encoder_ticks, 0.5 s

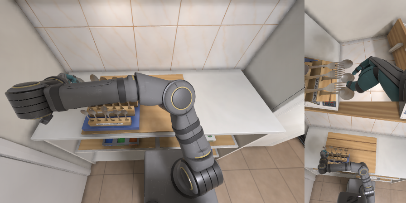R joints -19 43 90 82 76 -96 -132, 341 415 269, 52 -29 -80, 74 63 24, 12, tips 13 22 104, 13 56 105, 5 37 62. Torso joints 452. Base. Head -2 53. Camera 13 157 596, 60 -2 -80, -3 -100 0
1836,2537,3070,2979,2913,959,545,12,13,22,104,13,56,105,5,37,62,452,0,0,2048,2026,2652

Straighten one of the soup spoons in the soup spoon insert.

1755,2599,3041,2718,2936,902,617,11,13,22,104,13,57,105,6,37,62,452,0,0,2048,2026,2652
